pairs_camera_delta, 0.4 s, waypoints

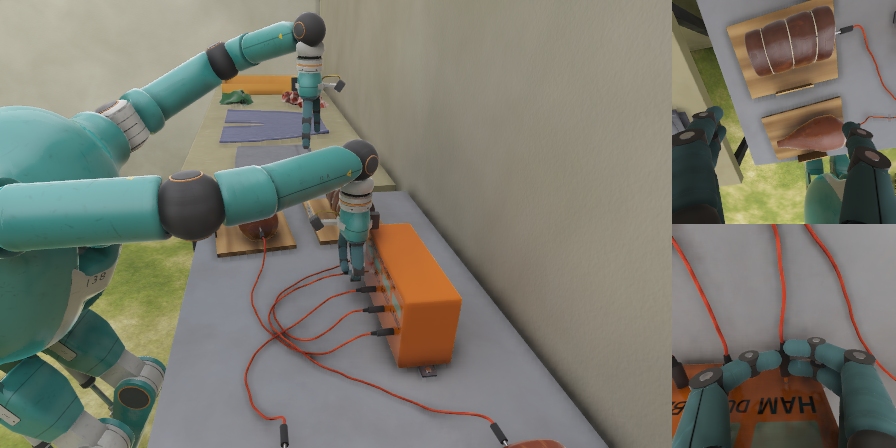R 31 100 871, -3 90 44, -16 -43 89, 3, tips 0 -11 129, 12 8 130, -12 11 130. L -64 -220 1086, -3 90 45, -6 44 -89, 126, tips 0 75 145, 12 -74 147, -12 -74 147. Base. Camera 517, 3 -90 -45

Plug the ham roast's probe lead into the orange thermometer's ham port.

R: position x=+15 y=-1 z=+2 rotation rx=+0.0 ry=+0.1 rz=-0.1 grip=-3 thumb thumb_x=+0 thumb_y=+13 thumb_z=-8 index index_x=+0 index_y=-11 index_z=-7 middle middle_x=+0 middle_y=-11 middle_z=-6 | L: position x=+0 y=+0 z=+0 | base forward=+0 left=+0 turn_left=+0.0
